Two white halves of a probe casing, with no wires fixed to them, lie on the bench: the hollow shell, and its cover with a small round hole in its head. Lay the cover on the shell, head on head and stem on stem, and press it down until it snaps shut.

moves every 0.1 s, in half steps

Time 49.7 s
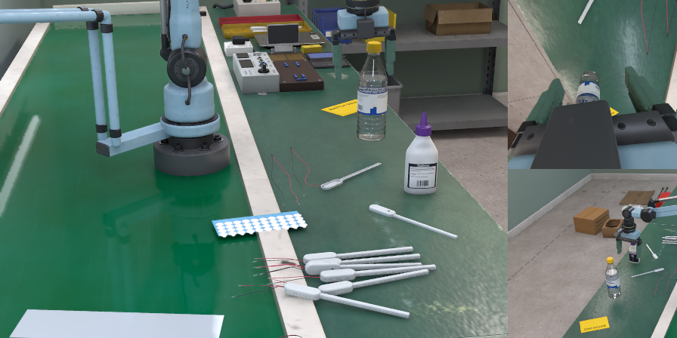C521 R553606667506600506400506500094

R500500500500500500460
R498506484496496498460
R495516458490490497460
R492528428481482494500
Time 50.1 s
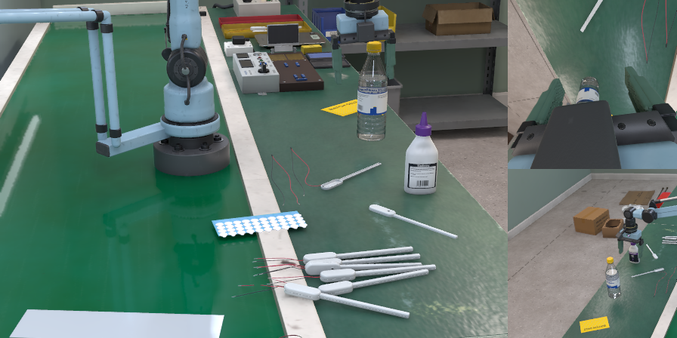C521 R553608662507600502400507495092

R488538407475476493500
R484542395471474491460
R482542389471474491472
R483540387471472491500
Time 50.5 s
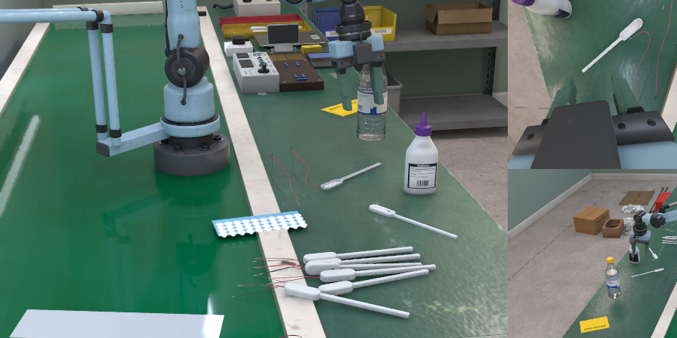C521 R550616640514598485404510476050

R487540387469472491500
R493540388469472491500
R500540389471472489500
R506540391471472489500
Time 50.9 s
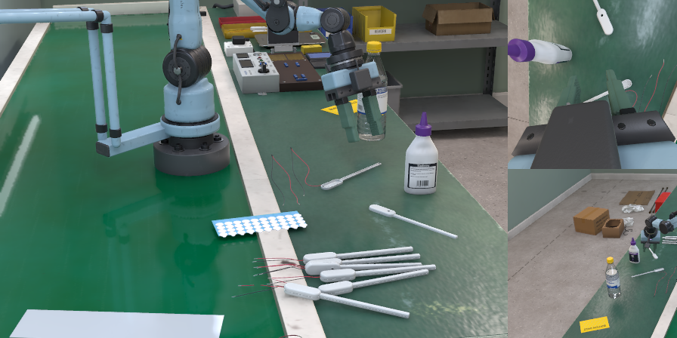C521 R548625618525592470411510455042

R512540394469474491500
R519542397469474491500
R526546405471472491500
R527546418473476491500
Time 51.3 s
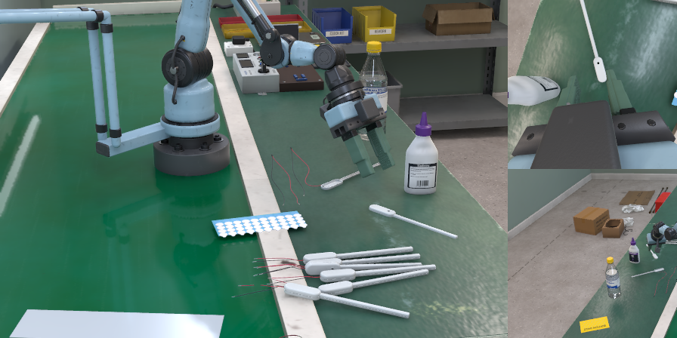C521 R552634598538582457422503438042

R525542439479480492500
R516528464487488495500
R508514483494494499500
hold
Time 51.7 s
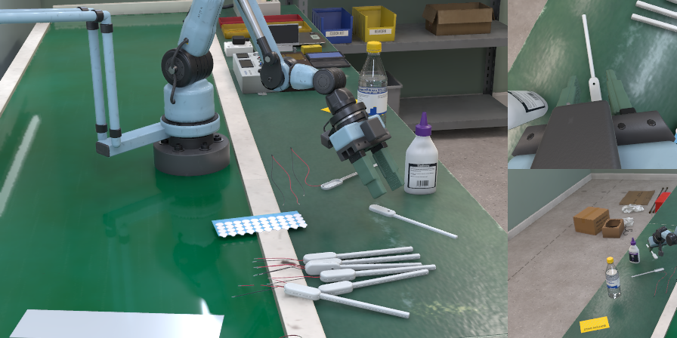C521 R555639591543577454427500432042

hold
R500500502
hold
R500504502500500500490
R500520502
R500534504
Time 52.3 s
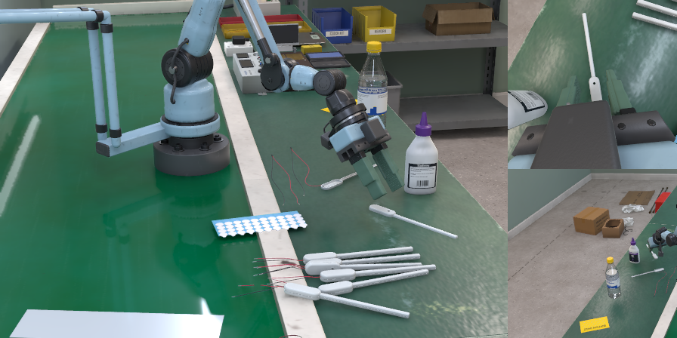C521 R555639591543577454427500432042

R500538504
R500532502
R500522500
R500512500
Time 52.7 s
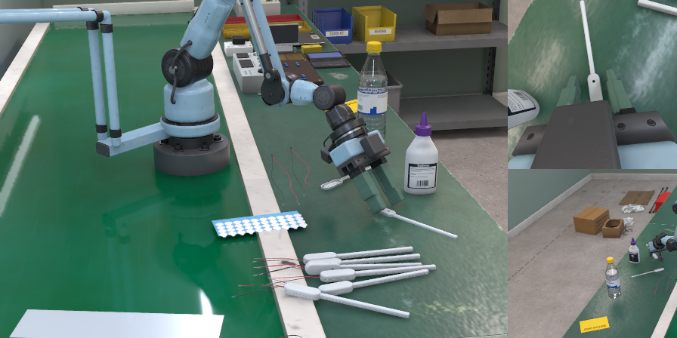C521 R555647592543577454427500432036

R498506500
hold
hold
R500500500500502500485
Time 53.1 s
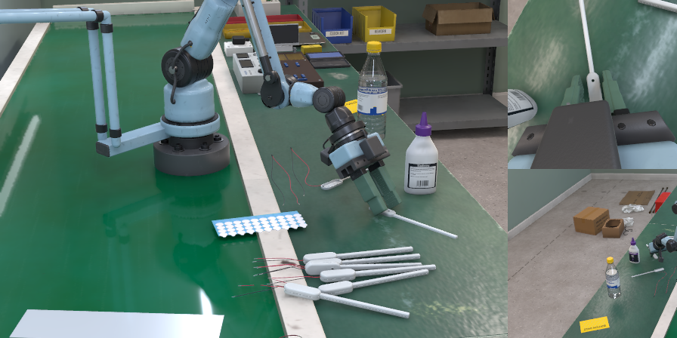C521 R555647592543577454427500432032

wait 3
R500500500500500500497
hold
hold
R498474502500490500500
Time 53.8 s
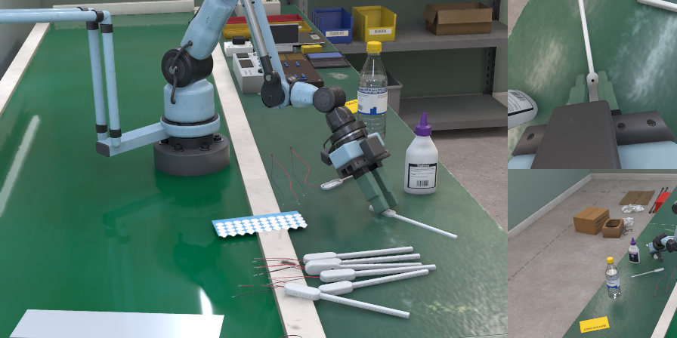C521 R555647592543577453427500432019

R495446507500480500500
R491420513500470500500
R490406519500464500500
R489398525500460500500
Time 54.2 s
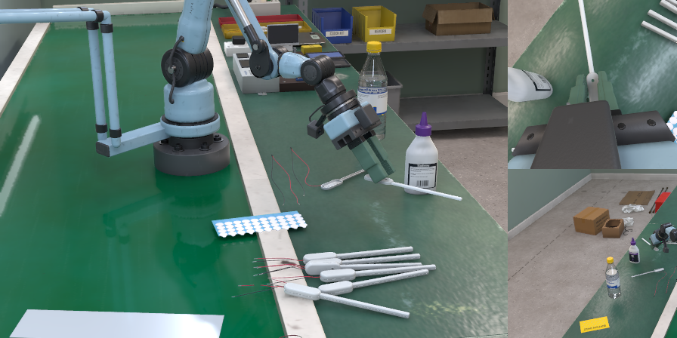C521 R553630595551578464443500418019

R487396530500460500500
R486398534500458500500
R484402536500458500500
R482412538500458498500
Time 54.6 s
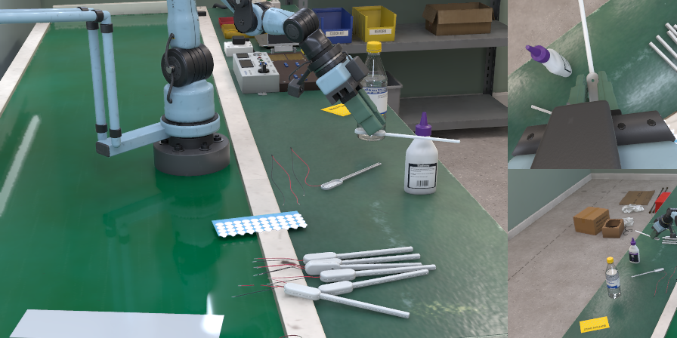C521 R550613601558578478465500406019

R479422543500458498500
R477438545500458500500
R475454547500458500500
R475474547500458500500
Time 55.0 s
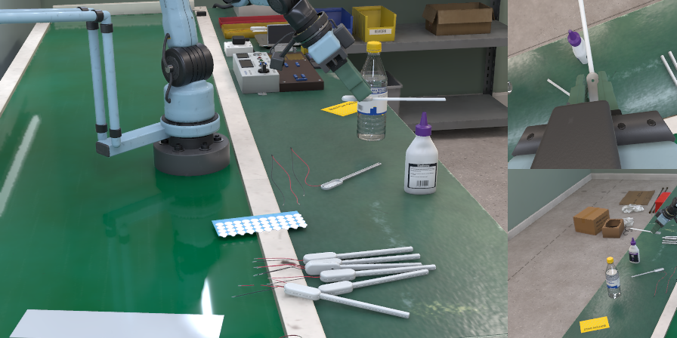C521 R546599610562578496494500400019

R473492547500458500500
R473512545500460500500
R473528545500460500500
R475548543500458500500
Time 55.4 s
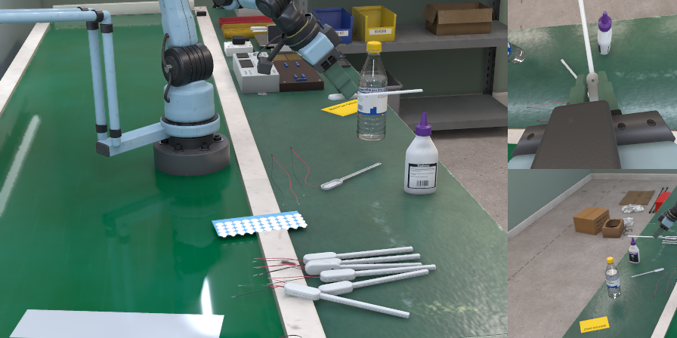C521 R540601619561578513522500402019

R476564539500458502500
R479580532500460502500
R483590528500460500500
R488600521500460500500
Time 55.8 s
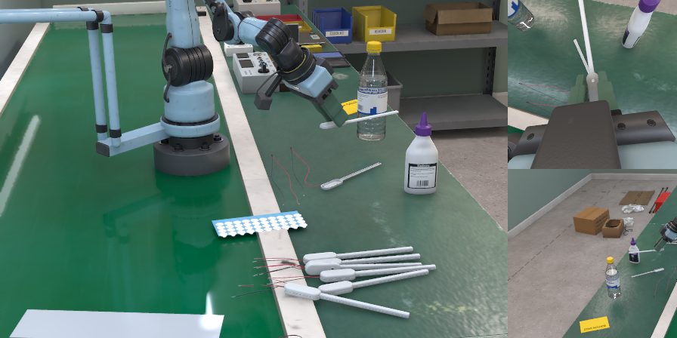C521 R536619627554578532552499415019

R494602517498462502500
R499592508498468502500
R502574504498474502500
R502544500500484502500
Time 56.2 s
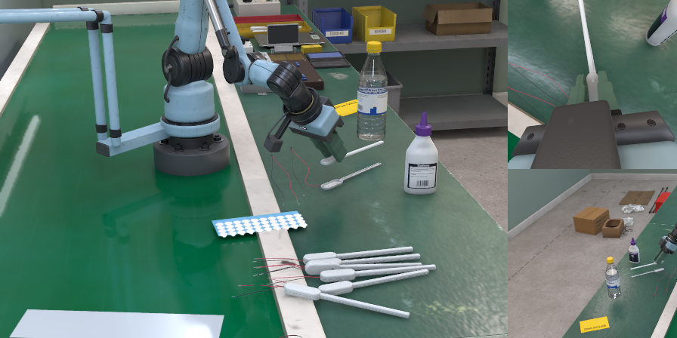C521 R536636629545578542569499428019

hold
hold
hold
hold
R500518498500500498500
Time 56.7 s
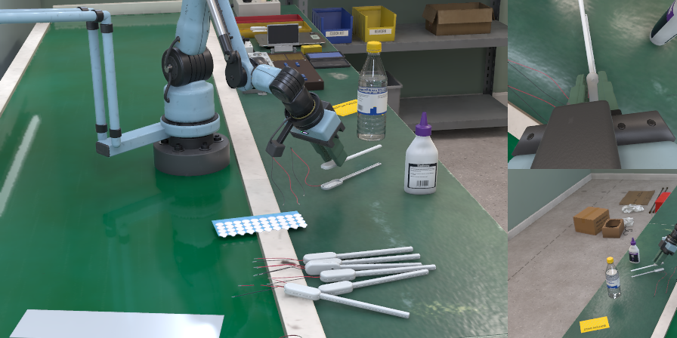C521 R536637629544579543570500429019

R500536498
R500540498
R500532498
R500524498
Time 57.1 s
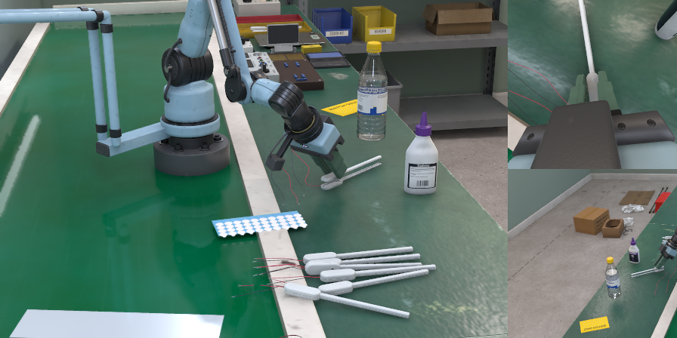C521 R536643628545578543570499429019

R500516500498500500512
hold
hold
hold
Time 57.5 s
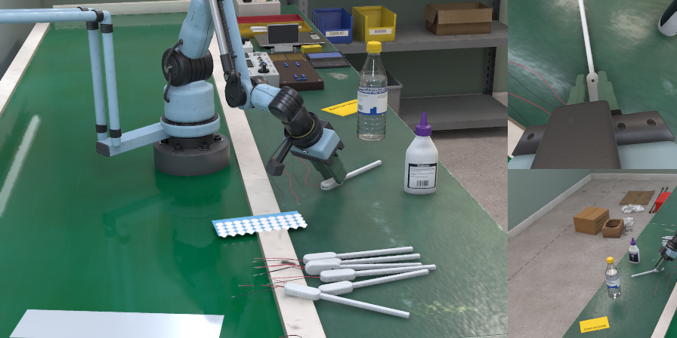C521 R536646628545578543570499429019

hold
hold
hold
hold
R504488502
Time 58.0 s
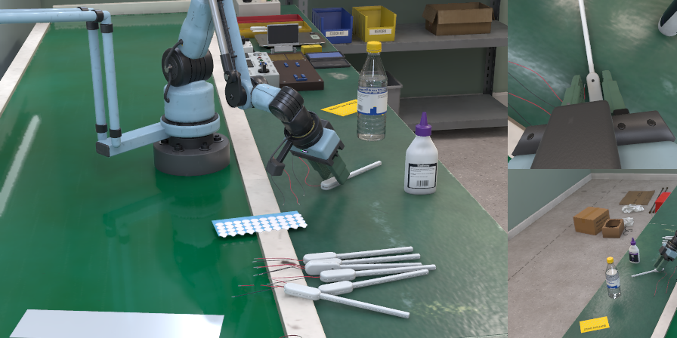C521 R536645628545579543570499429031

R509478507500500500469
R516480516
R523488524
R527496527
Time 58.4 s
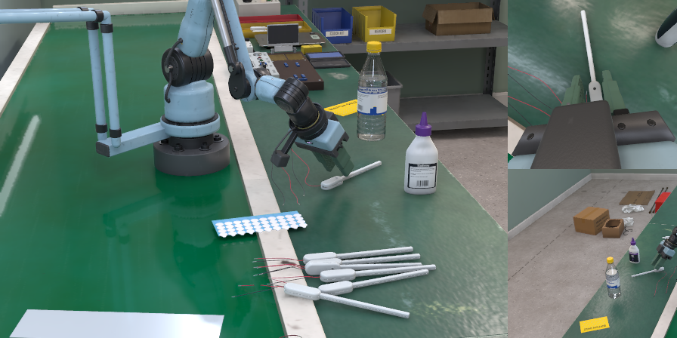C521 R538642630545579543570499429031

R527502527
R520508520
R513510513
R507512505
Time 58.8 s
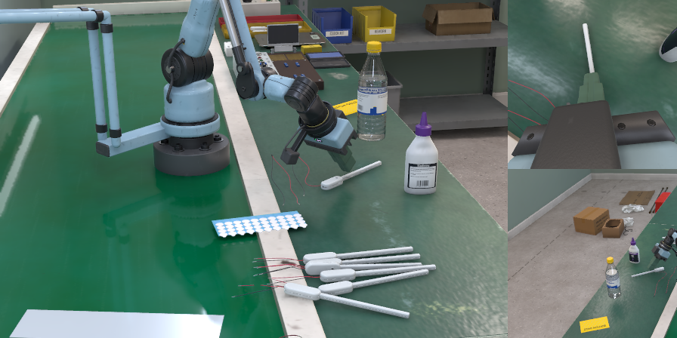C521 R543643635545579543570499429000

R502512502
R500512500
R500510500
R500512502
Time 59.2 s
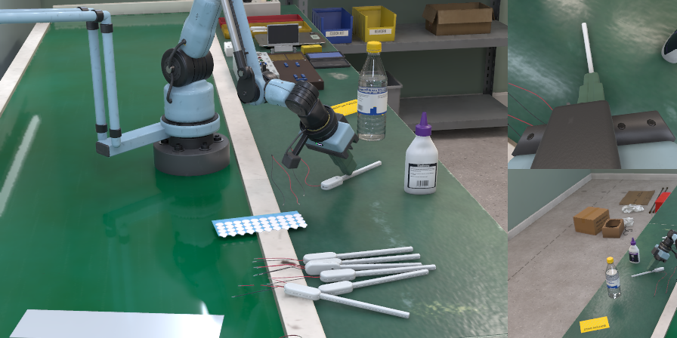C521 R543645636545578543570499429000

R500516502
R500518502
R500522502
R502524502
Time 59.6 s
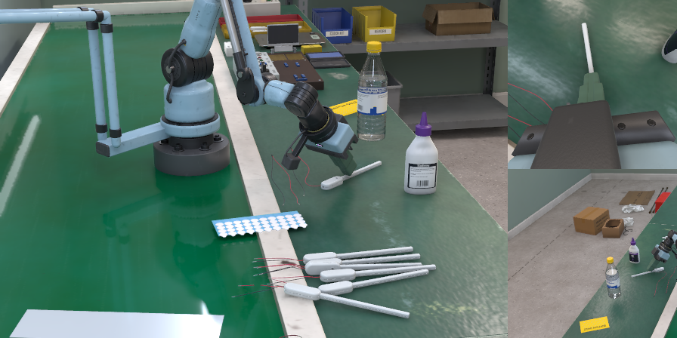C521 R543645636546578543570498428000

R502524502
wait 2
R500514502
R500506500498500502540
R498492498498500502540
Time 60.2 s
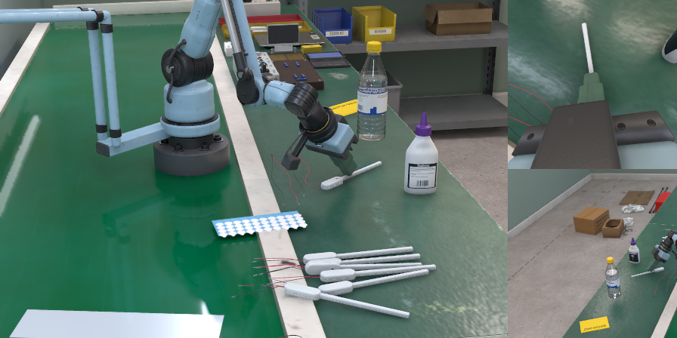C521 R543645636546578543570498428000

R493476495498500502540
R482454486500500502540
R473442473500500500540
R462442462500500500540
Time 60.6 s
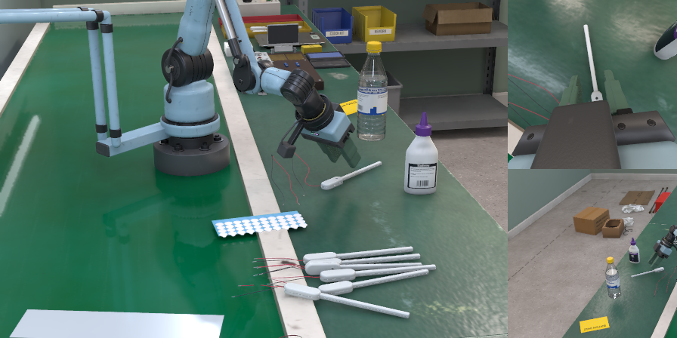C521 R540637633545578543570499428044

R455448457500500500540
R457460459500500500536
R466472468
R480486482
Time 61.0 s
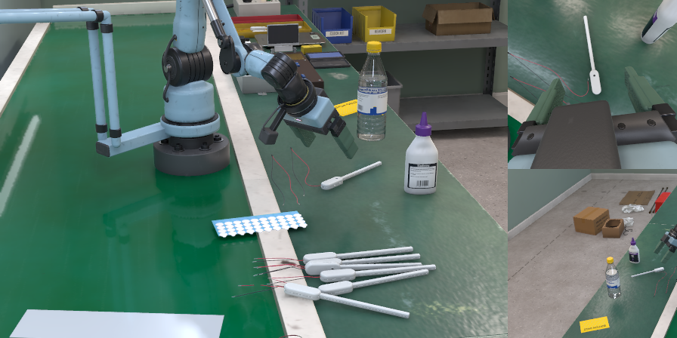C521 R532629625545578543570499428094

hold
R500500498
hold
hold
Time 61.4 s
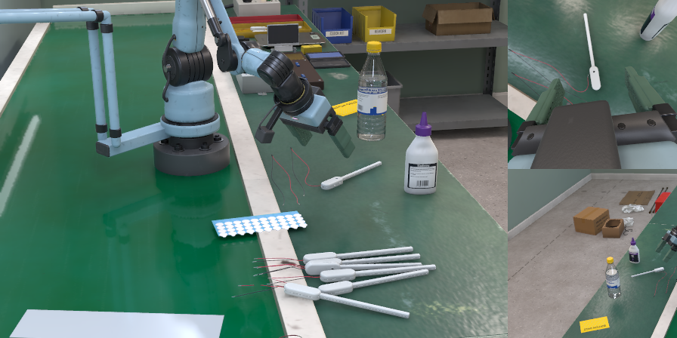C521 R531628624545578543570499428094

hold
hold
hold
hold
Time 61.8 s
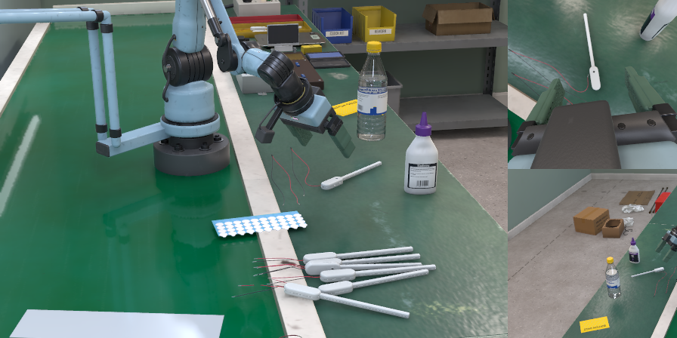C521 R531628624545578543570499428094

hold
hold
hold
hold
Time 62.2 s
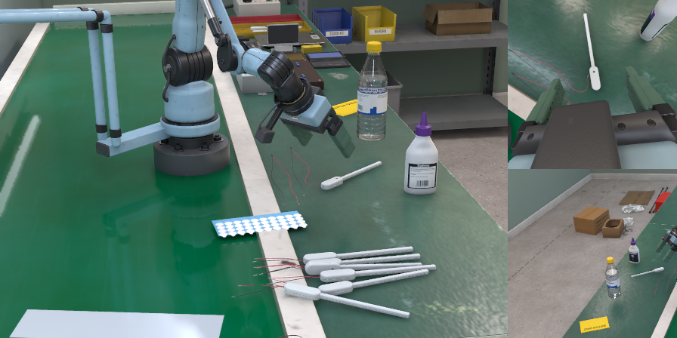C521 R531628624545578543570499428094

done
